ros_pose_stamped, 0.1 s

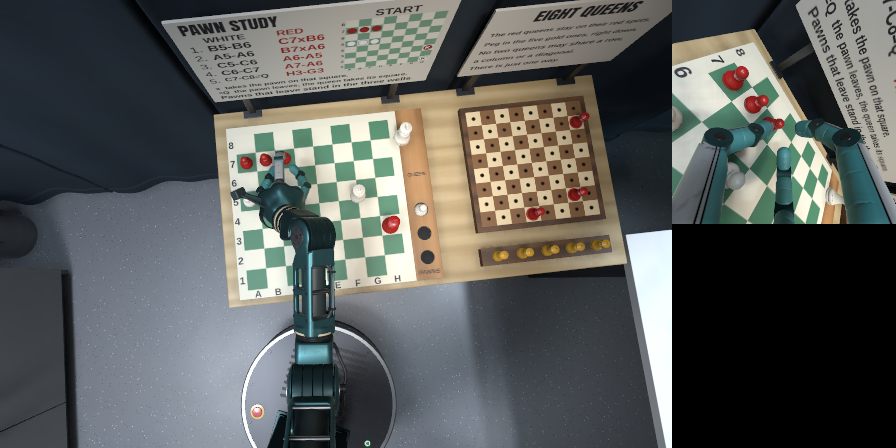R 622 230 67, 78 28 -56, 56 -72 41, 31, tips 0 -24 152, 21 12 152, -21 12 152. Base. Camera 419 56 1015, 12 3 -99, 26 -96 0
pose: {position: {x: 0.6220, y: 0.2303, z: 0.0668}, orientation: {x: 0.802, y: 0.373, z: 0.466, w: 0.040}}
gripper: {position: 0.0311}
thumb: {thumb_x: 0.0000, thumb_y: -0.0240, thumb_z: 0.1525}
index: {index_x: 0.0205, index_y: 0.0118, index_z: 0.1521}
middle: {middle_x: -0.0207, middle_y: 0.0119, middle_z: 0.1521}
base: {forward: 0.0000, left: 0.0000, turn_left: 0.000}

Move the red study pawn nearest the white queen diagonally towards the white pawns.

pose: {position: {x: 0.6240, y: 0.2309, z: 0.0647}, orientation: {x: 0.802, y: 0.373, z: 0.466, w: 0.040}}
gripper: {position: 0.0306}
index: {index_x: 0.0206, index_y: 0.0119, index_z: 0.1520}
middle: {middle_x: -0.0210, middle_y: 0.0116, middle_z: 0.1520}
